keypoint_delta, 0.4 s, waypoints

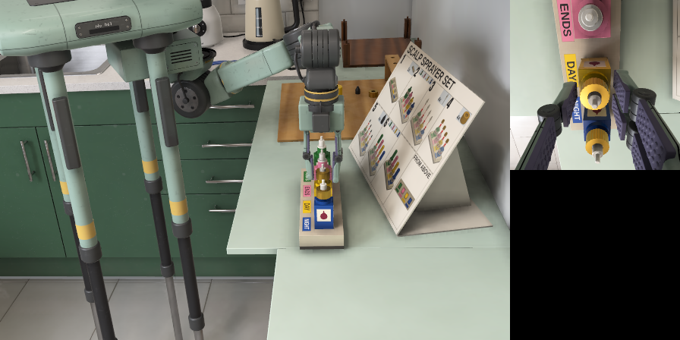R 96 568 1137, 0 100 0, 99 0 -13, 37. Base. Camera 1585, -3 44 90, 100 7 0

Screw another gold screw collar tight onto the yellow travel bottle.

R500499500521500450481499552
